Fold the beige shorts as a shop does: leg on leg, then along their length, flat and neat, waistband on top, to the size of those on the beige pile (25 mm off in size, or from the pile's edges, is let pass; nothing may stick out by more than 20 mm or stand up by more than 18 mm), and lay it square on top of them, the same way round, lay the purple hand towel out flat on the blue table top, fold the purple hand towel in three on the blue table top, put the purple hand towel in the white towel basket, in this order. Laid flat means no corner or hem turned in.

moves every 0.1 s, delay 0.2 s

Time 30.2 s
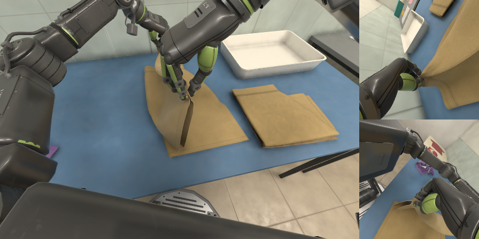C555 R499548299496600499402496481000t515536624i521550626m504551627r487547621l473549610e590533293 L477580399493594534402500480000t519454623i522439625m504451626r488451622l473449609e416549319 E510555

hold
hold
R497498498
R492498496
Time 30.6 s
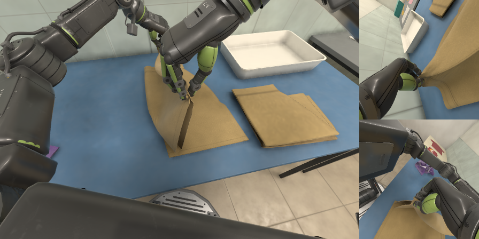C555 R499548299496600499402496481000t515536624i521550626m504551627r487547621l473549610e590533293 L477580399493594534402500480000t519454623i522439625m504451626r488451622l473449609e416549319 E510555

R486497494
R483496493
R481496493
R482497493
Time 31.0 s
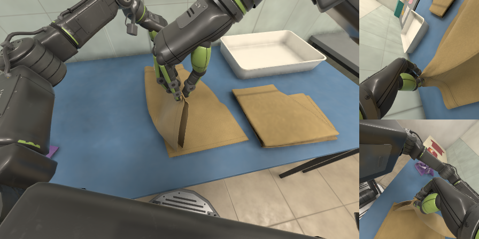C555 R494547298496600499402496481000t515536624i521550626m504551627r487547621l473549610e585531295 L477580399493594534402500480000t519454623i522439625m504451626r488451622l473449609e416549319 E510555

R486497494
R492497496
R497498497
R500499498
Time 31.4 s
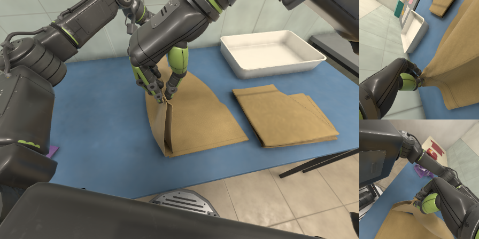C555 R487546296497600499402497481000t515536624i521550626m504551627r487547621l473549610e580529297 L477580399493594534402500480000t519454623i522439625m504451626r488451622l473449609e416549319 E510555

hold
hold
hold
hold
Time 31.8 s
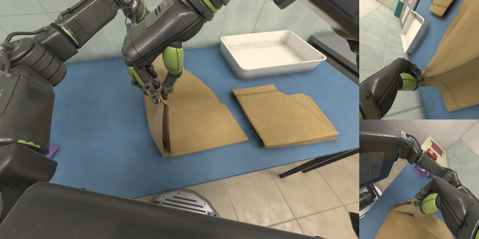C555 R487546295496600499402496481000t515536624i521550626m504551627r487547621l473549610e580529297 L478580399493594534402500480000t519454623i522439625m504451626r488451622l473449609e416549319 E510555

hold
R502500499 L501499499
R504501499 L502500499
R507502500 L503501499500500501500
R509504501500500501500 L503501500
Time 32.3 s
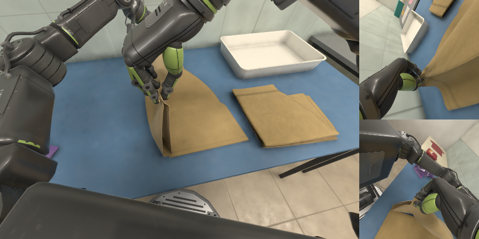C555 R487547296496600499402496481000t515536624i521550626m504551627r487547621l473549610e580529297 L478580399493594534402500480000t519454623i522439625m504451626r488451622l473449609e416549319 E510555

R512506502500500502500 L503501500500500501500
R515508502 L504503500500499502500
R518511503500499502500e518512494 L505505501500499502500
R520513503499499502500 L506505501500500502500
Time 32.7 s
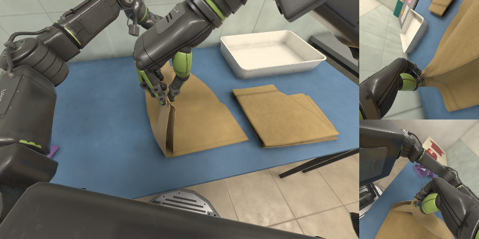C555 R491549297495600499402495481000t515536624i521550626m504551627r487547621l473549610e585533296 L479581400492594533402499479000t519454623i522439625m504451626r488451622l473449609e418549320 E510555

R521515504499499502500 L506506501500500502500
R522515504500499503500 L506506501500499503500
R521515504500500503500 L506506501499499503500
R521516504500500502500 L505506501
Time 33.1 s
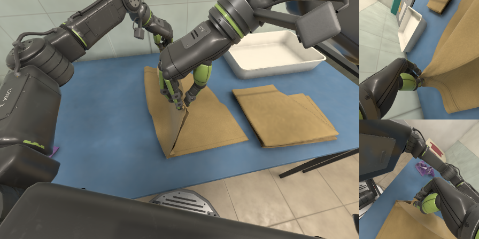C555 R499556299492600498403491479000t515536624i521550626m504551627r487547621l473549610e594541292 L481585401488594533402495478000t519454623i522439625m504451626r488451622l473449609e421549321 E510555

R521517504499499502500 L505506501500499502500
R520517503499499502500 L505507501500499503500
R520517503500499503500 L505507501500499503500
R520517504500499503500 L505507501
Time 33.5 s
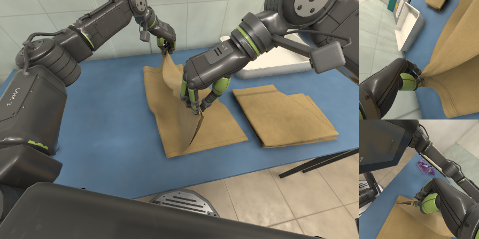C555 R508564301488599497403487479000t515537624i521550626m504550627r487547621l473549610e602550287 L483588401484594532403491477000t519454623i522439625m504451626r488451622l473449609e424550322 E510555

R520518504499499502500 L505507501500500502500
R519518503499499502500 L504508501499500503500
R519518503500500503500e514513483 L505508500499499503500
R519519503500500504500e515513481 L505508500500499502500
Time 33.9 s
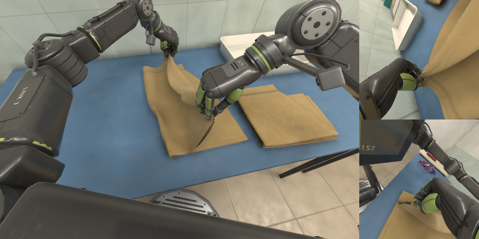C555 R517572303484599496404483478000t515537624i521550626m504550627r487547621l473549610e609558280 L484591403481593531404488477000t519454623i522439625m504451626r488451622l473449609e428551323 E510555

R519520503500499504500 L504507501500500502500
R518520504499499504500 L504508501500500503500
R518520504499499503500 L504508501500499503500
R518521503500499503500 L504508501500499502500
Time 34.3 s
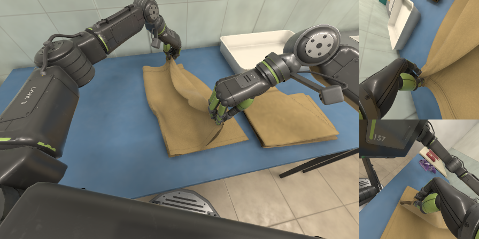C555 R525580305478597496405477477000t515537624i521550626m504550627r487547621l473549610e614563272 L486595403477592530404484476000t519454623i522439625m504451626r488451622l473449609e432552324 E510555

R517521503500499504500 L503508501500499502500
R517521503500499504500 L504509501500500502500
R516520503499499503500 L504508501500500502500
R514519502499499503500 L503507500499499502500
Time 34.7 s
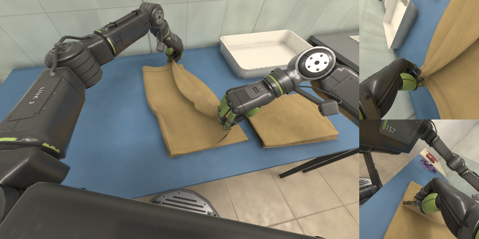C555 R533590307472596495407471476000t515537624i521550626m504550627r487547621l473549610e617569265 L488599404473592530405480475000t519454623i522439625m504451626r488451622l473449609e436553324 E510555

R512517502500499503500 L502507500499499502500
R511515502500499502500 L502506500
R509513502500499502500 L502505500500500501500
R508512501500500502500e501502496 L501505500
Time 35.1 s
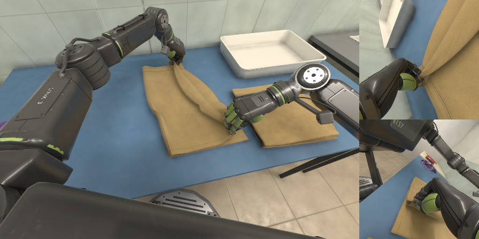C555 R539598308467594493409467475000t515537624i521550626m504550627r487547621l473549610e618573261 L490603405470591528406477474000t519454623i522439625m504451626r488451622l473449609e440554324 E510555

R507510501500500502500 L501504500500500501500
R506509500 L501503500
R504507500 L500502499500500501500
R503505500500500501500 L499501499
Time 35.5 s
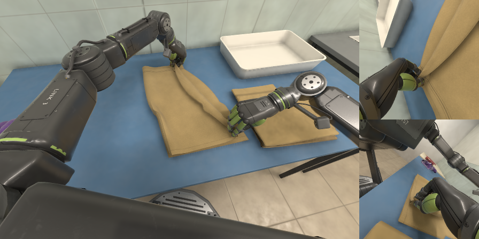C555 R543604309464593493410464474000t515537624i521550626m504550627r487547621l473549610e619574259 L491605405469591528406476474000t519454623i522439625m504451626r488451622l473449609e443555324 E510555

R502504500 L499501500
R502502499
hold
hold
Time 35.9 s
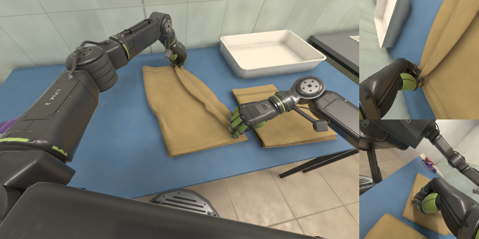C555 R544606310463593493411463474000t515537624i521550626m504550627r487547621l473549610e619575258 L491606405468590528407475474000t519454623i522439625m504451626r488451622l473449609e444555324 E510555

R499500500
hold
R499499499
hold
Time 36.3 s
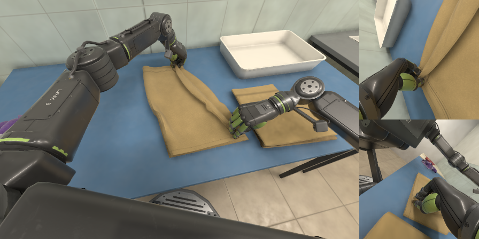C555 R544607310463593493411463474000t515537624i521550626m504550627r487547621l473549610e619575259 L491606405468591528407475474000t519454623i522439625m504451626r488451622l473449609e444555324 E510555

hold
Lt502465478m501514492
Rt504529486i498486493m500494495r499508502l498507501 L500499499t500477487i498512496m500504496r499493501l498494501
Rt501501498i500511501m499516500r498524503l497521502 Lt497507499i499494500m499485500r499483502l497484502
R500498500t500477501i500526501m500532501r499532501l498529501 Lt496533502i499480501m500467501r499468500l499470500
Rt501469501i502526500m501527500r500527499l501527499 L499498499t496539502i500478500m501471500r500473499l501473499
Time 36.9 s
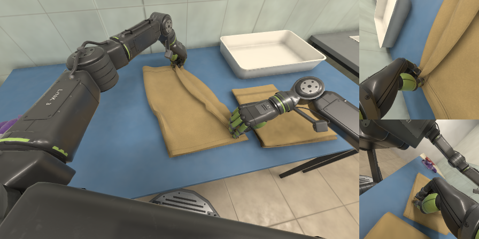C555 R544607309464593493411463474000t514539623i519554626m503554626r486556623l471557611e619575258 L491606406468590528407475474000t519453622i521438625m503448626r487444623l471443611e444555324 E510555

R500497499i501521498m501515498r502514498 Lm501484498r501484498
R500497499t500489499i500511498m501506497r502506498l502509498 L500497499t500512499m500493498r501493499l502493499
R500497500500500499500m500503499 L500497499t500502500
R500497500i500502500 L501497499t500499500
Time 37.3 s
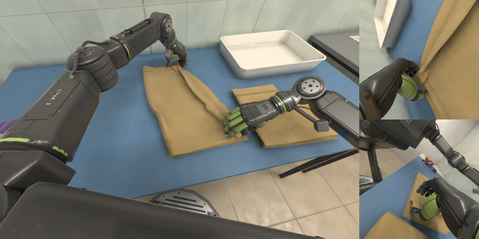C555 R545606310464593493411463474056t515510624i521581625m504580625r487582622l472583610e619575258 L491606406468590528407475474057t515490624i521417625m504420625r487418622l472416610e444555324 E510555

R500497499r500501500 L500497499501500499500i500501500
R501496499500500499500t500501500 L500496499
R501495500 L500496499
R501495500 L500496499500500499500
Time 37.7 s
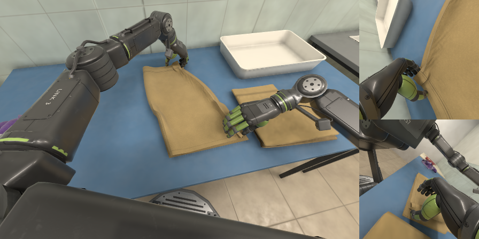C555 R545605310465593493410464474058t515510624i521583625m504583625r488583622l472586609e619574259 L491605406469590529407476474057t515489624i521417625m504417625r487416622l473415610e443555324 E510555

R501496500501499499500 L500496499
R501496499 L500496499500500499500
R500495499500500499500 L500496499
R500496500 L500497499500500499500
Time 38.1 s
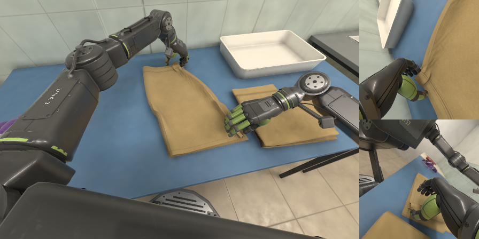C555 R546603310466594493410465473057t515511624i521583625m504583625r488583622l472586609e619574259 L492604406470591529406477474057t515489624i521417625m504417625r487416622l473415610e444554324 E510555

R500498500
hold
L499499499
hold
hold
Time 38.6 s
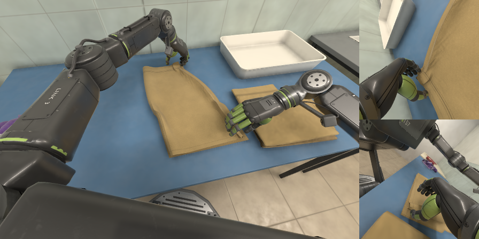C555 R546603310466594493410466474057t515511624i521583625m504583625r488583622l472586609e619573259 L492603406471591529406478474057t515489624i521417625m504417625r487416622l473415610e444554324 E510555

hold
hold
R498499499 L498499498
hold
R498499499
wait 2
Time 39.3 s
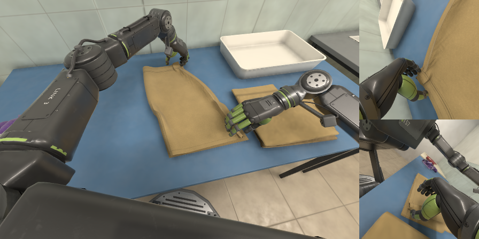C555 R546603310466594493410466474057t515511624i521583625m504583625r488583622l472586609e619573259 L492603406471591529406478474057t515489624i521417625m504417625r487416622l473415610e443554324 E510555

R498498499500500499500t500506500i500494500m500494500r500494500l500494500 L499498499500500499500t500494500i500506500m500506500r500506500l500505500
R498496499501500498500t500512500i500487500m500488500r500488500l500488500 L499496500t500488500i500513500m500512500r500512500l500511500
R497495499501500496500t500512500m500488500r500488500l500488500 L499494500500500497500t500488500m500512500r500512500
R496493499501501495500t500510500i500488500m500488500r500488500l500488500 L500492500500500496500t500489500i500512500m500512500r500513500l500510500
R494492499501501493500t500509500i500489500m500488500r500488500l500488500 L500492500500500495500t500490500i500511500m500512500r500513500l500510500
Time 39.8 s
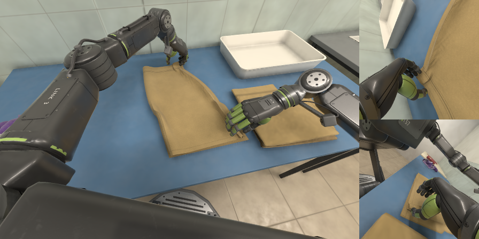C555 R546602310469595493409469474037t515521624i521572625m504572625r488573622l472575609e619572260 L492602406473592529406480474037t515480624i521428625m504427625r487426622l473424610e443554324 E510555

R494493499502501492500t500509500i500489500m500488500r500488500l501488500 L500492500500500494500t500490500i500511500m500512500r500512500l500511500
R494494499502501492500t500509500i500495500m500494500r500495500l501494500 L499494500500500494500t500490500i500505500m500505500r500506499
R495496499502501492500t500508500i500495500m500496499r500496500l500496500 L500496500500501494500t500496500i500505500m500505500r500504499l500506500
R496498498502500493500t501507498i500495499m500497499 L500498499499501495500t500496500
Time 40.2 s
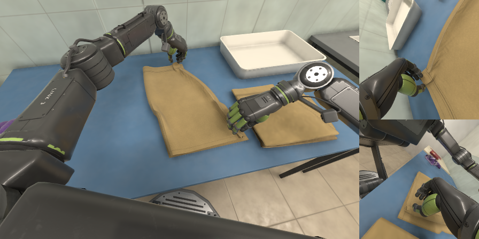C555 R544599310480598496405480475014t515531624i521560625m504559626r488560622l473561609e619570262 L493600406480594528404488474013t515468625i521440625m504440625r487440622l473436610e441554324 E510555

R496499498501500494500t500502500i500497500m500499500l500499500 L499499499499500496500t501492497i500505498m500503499r500501500
R496499498501501494500t501509497i500495498m500497499 L499499499500500496500t500499500i500501500m500501500
R496500499501501494500t502520492i499490496m501494498 L500499499500501496500t499500500
R497500499501500495500t500502500i500499500m500499500e498494506 L500500499500501496500t499502501
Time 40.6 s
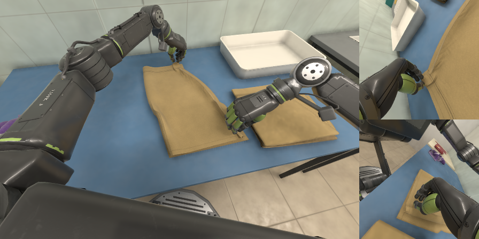C555 R543599309490599498404490475004t516538623i521556625m504557625r488558622l472560609e618568265 L493599406487595528403494475003t516461623i521444624m504443625r487442621l473440610e439555324 E510555

R497501499501500495500t500507498i499495499m500498500 L500500499500500496500
R498501499501501495500t499492503i500503501m500504501 L499500499500500497500e498500500
R498501498501500496500m500503501 L499500499500500497500e498499500
R498500499501500498500
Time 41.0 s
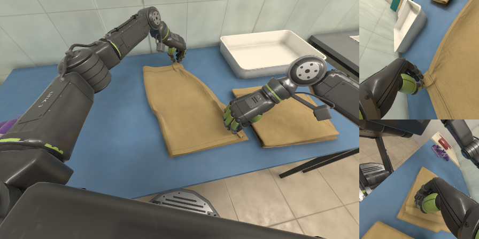C555 R542600309498600499403498476000t515543622i520554625m504554624r488558622l472560609e617566267 L494600407492596527403499476006t515464624i521443625m504443625r487442621l473440610e438556324 E510555

R499500499
hold
hold
hold
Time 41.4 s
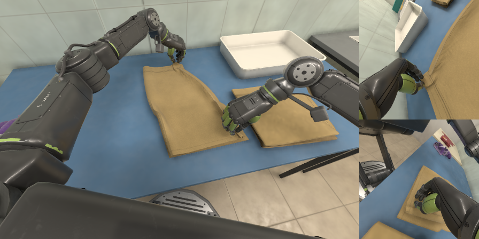C555 R542601309500600500403500476005t515537624i521557625m504557625r488558622l472560609e617566267 L494600407494596527403501476005t515463624i521443625m504443625r487442621l473440610e437557324 E510555

R499503499 L499503499
R499507499 L499507499
R499511499 L499511499
R500513499 L500513498
R500512499 L500513498
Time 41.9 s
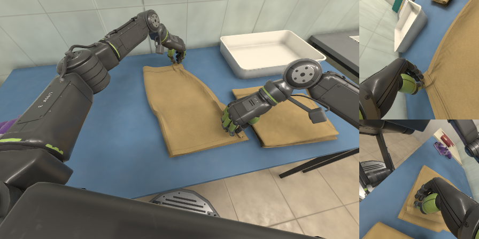C555 R542603309500600500403500476005t515537624i521557625m504557625r488558622l472560609e617567267 L494603407494596527403501476005t515463624i521443625m504443625r487442621l473440610e438558324 E510555

R499509499 L499509499
R499505499 L499505499
R500503500 L499503498
R500501500 L499502498t500501500
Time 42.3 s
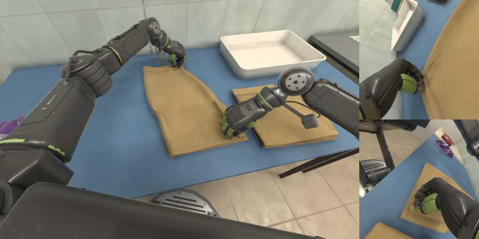C555 R542608309500600500403500476005t515537624i521557625m504557625r488558622l472560609e617569266 L494608407494596527403501476005t515463624i521443625m504443625r487442621l473440610e438561324 E510555

Rt501499501
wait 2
Rt500499500 Li500499500
Lt501500501
hold
R500500499 L499501499
R501501500t500499500 L500501499t501501500
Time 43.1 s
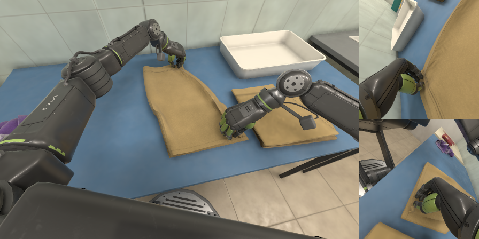C555 R542609310500600500403500476006t515536624i521557625m504557625r488558622l472560609e617569266 L494608407494596528403501476006t515464624i521443625m504443625r487442621l473440610e438561324 E510555

R502500500 L501501499
R504500500 L502501499i501499501
R505500500 L503501499
R507500500 L504501499i501497501
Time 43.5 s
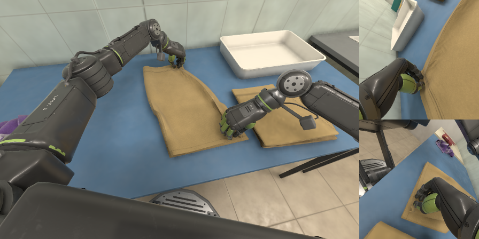C555 R543609310500600500403500476006t515537624i521558625m504557625r488558622l472560609e617569266 L494608407494596527403501476006t515464625i521444625m504443625r487442621l473440610e439561324 E510555

R507500500t499498501 L504501499
R505500499 Lt500499500
R502499499 L501501499i500495502
hold
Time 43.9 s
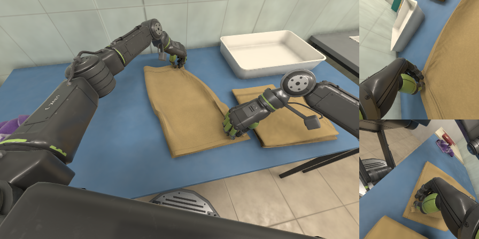C555 R545609310500600500403500476006t515536624i521558625m504557625r488558622l472560609e618569264 L496608407494596528403501476006t515465625i521445625m504443625r487442621l473440610e440561324 E510555

Rt500498500 Lt500499500
R500500499 Li500495501
Ri501499501
Lt500499499
hold
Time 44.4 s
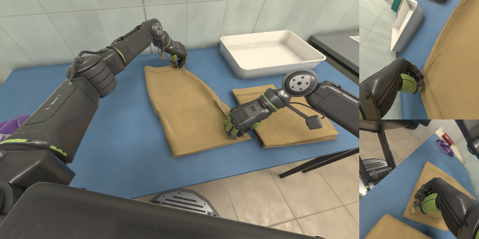C555 R546609310500600500403500476006t514536624i521558625m504557625r488558622l472560609e618569264 L496608407494596528403501476005t515464625i521443625m504443625r487442621l473440610e441560324 E510555

hold
R500499500t501499500 L500501499i500495502
R500498500i499501499 L500500499
R500496499 L500497499
R499494499 L500496499t500501501
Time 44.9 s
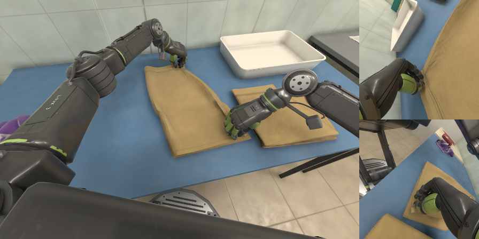C555 R546609310500600500403500476006t515536624i522557626m504557625r488558622l472560609e618569264 L496608407494596528403501476005t515463624i521442626m504443625r487442621l473440610e441560324 E510555

R499492499 L499493499i501497500
R499491499t500501500 L499490498i501499500
R500489500 L498489498i500501499
R500487500 L497488498i500503499
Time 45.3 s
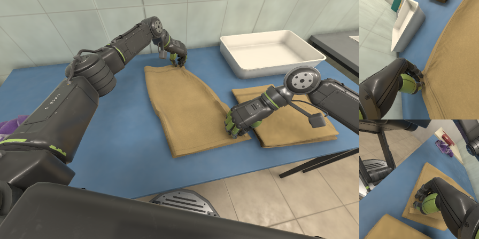C555 R546606309500600500403500476007t515535624i521558625m504557625r488558622l472560609e618568264 L496605407494596527403501476008t515464625i521439627m504443625r487442621l473440610e440559324 E510555

R499486499500501500500 L495487498i500503499
R498486499500502499500 L493487498499499499500
R499486500500504499500 L487488496499497499500i500501500
R499486500500506500500 L480488495499496499500
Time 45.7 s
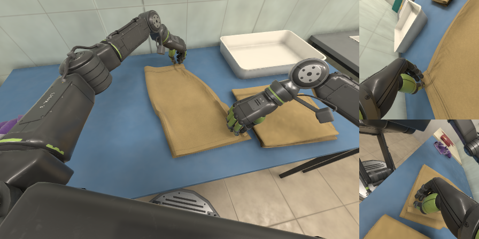C555 R546600310500600500403500477006t515536624i521558625m504557625r488558622l472560609e618566265 L494601407494596527403501475007t515464625i521442626m504443625r487442621l473440610e438557324 E510555

R498486500500507500500 L473489494498497498500
R498487500500507500500 L470489493498497498500e472496495
R498487501500506500500 L469492492498496498500e471495495
R499486501500506500500e502491500 L470494493498496498500e474499492
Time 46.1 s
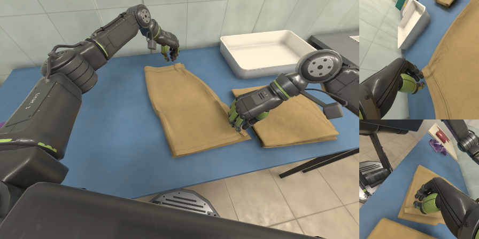C555 R545595310500600500401500487006t515536624i521558625m504557625r488558622l472560609e619564265 L483596404495597524405502470006t515464625i521442626m504443625r487442621l473440610e426556322 E510555

R499485502500508500500 L471497493498496499500
R499484502500509500500 L473499493497496499500
R499483503500508500500 L474501494497496499500
R499482504500509500500 L474503494497496499500
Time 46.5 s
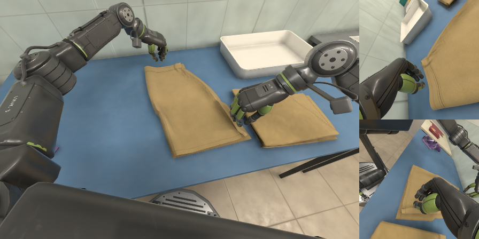C555 R545589311500600500400500498006t515536624i521558625m504557625r488558622l472560609e620560264 L471595402496598521407503464006t515464625i521442626m504443625r487442621l473440610e415556319 E510555

R498482504500509500500 L476505494497495498500
R498483504500509500500 L479505494497495498500
R499485505501509500500 L486505496498496499500
R499486505501508500500 L492506498498497499500
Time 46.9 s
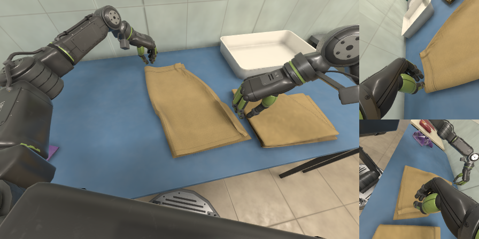C555 R545581313500600500401500512006t515536624i521558625m504557625r488558622l472560609e620557265 L461598399497599516410504457006t515464625i521442626m504443625r487442621l473440610e408558316 E510555

R499487505500508500500 L497507498
R499488505500508500500 L498507499
R499490504500508500500 L499508499
R499491504500507500500 L499509499
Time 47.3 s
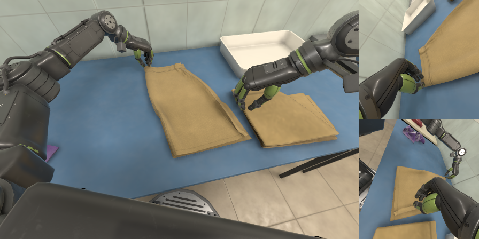C555 R544576316500600500403500524006t515536624i521558625m504557625r488558622l472560609e620554266 L458601399497599514411504455006t515464625i521442626m504443625r487442621l473440610e407559315 E510555

R499492503500506500500 L500508499
R499493503500505500500 L500507499
R500495503500504500500 L500506499
R500496502500504500500 L499506499
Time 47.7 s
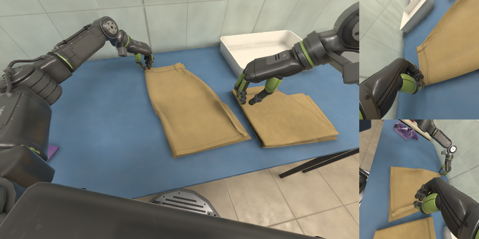C555 R544572318500600500406500534006t515536624i521558625m504557625r488558622l472560609e619552267 L458605399497599514411504455006t515464625i521442626m504443625r487442621l473440610e407561315 E510555

R499497501500503500500 L500505499
R499497501501502500500 L500503498
R500498501501502500500 L500502499
R500498500 L500501499
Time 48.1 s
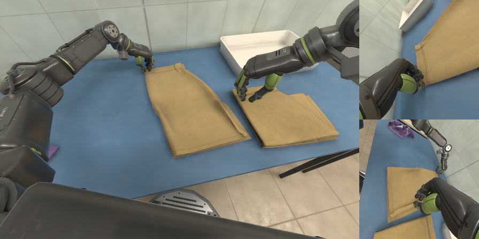C555 R543571319500600500407500538006t515536624i521558625m504557625r488558622l472560609e619552267 L458608399497599514411504455006t515464625i521442626m504443625r487442621l473440610e407563314 E510555

L500501499i499501500
hold
hold
hold
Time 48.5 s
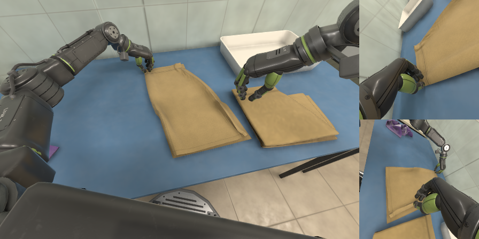C555 R543571319500600500408499539006t515536624i521558625m504557625r488558622l472560609e619552267 L458608399497599514411504455006t515464625i520443626m504443625r487442621l473440610e407563315 E510555

hold
L499501499
L499502499i500501499
L499502499e501498502
L499502499i501500499
L499502499
L499502499
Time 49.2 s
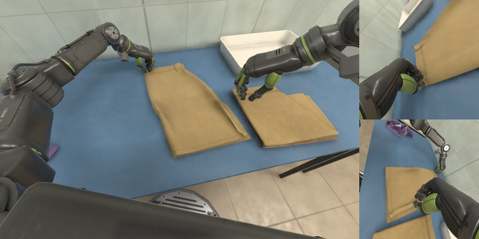C555 R543571319500600500408499539006t515536624i521558625m504557625r488558622l472560609e619552267 L458609399498599514411504455006t515464625i521443625m504443625r487442621l473440610e407562315 E510555

Lt500499499
Li500501501
hold
hold
R500499499500501500500t500488500i500512500m500513500r500512500l500509500 L499501498t499514500i500486500m500487500r500490500l500490500
